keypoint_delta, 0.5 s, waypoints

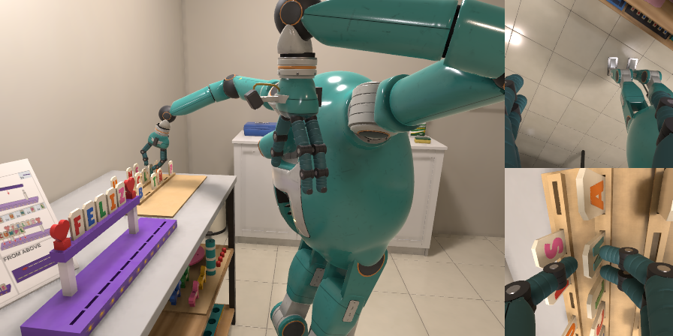R -435 407 1484, -37 93 5, 92 37 -12, 22, tips 0 -20 145, 12 19 146, -12 19 147. L 67 162 562, 0 100 0, -32 0 95, 126, tips 0 75 145, 12 -74 147, -12 -74 147. Base. Camera 488, 0 27 96, 100 0 0

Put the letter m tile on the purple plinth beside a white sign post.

R498504501514505498495496500t500506500i500496500m500495500 L500500500500500500500500500 B500500500
